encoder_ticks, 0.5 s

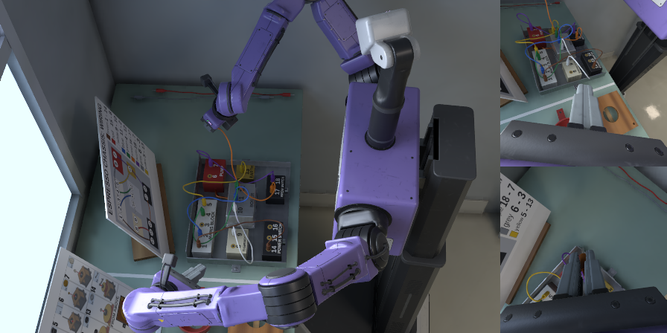R joints 140 29 45 120 -64 -78 -47, 487 -164 204, 38 -24 -89, -54 -84 0, 10. L joints 148 43 1 93 38 -105 84, 427 291 237, -35 -74 -57, -91 42 0, 0. Torso joints 702. Base. Camera 164 906 1624, 11 -55 -83, -99 -15 -3
3640,2380,2555,3417,1320,1162,1509,10,3734,2539,2064,3107,2476,858,3007,0,702,0,0,2048

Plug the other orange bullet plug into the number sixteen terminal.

3642,2380,2649,3338,1767,1145,1578,0,3734,2539,2064,3107,2476,859,3007,0,702,0,0,2048
